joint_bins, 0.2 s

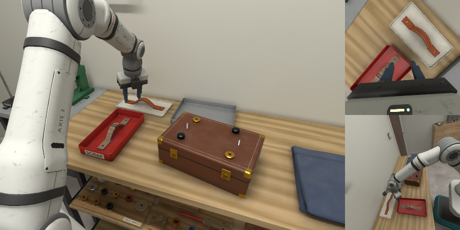R joints -25 35 88 14 48 -46, 616 301 918, 8 24 -97, 89 -46 -4, 46. Torso joints 423. Camera 58 -292 1355, 68 48 -56, 56 -83 -1

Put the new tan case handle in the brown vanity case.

134 143 104 137 144 92 107 128
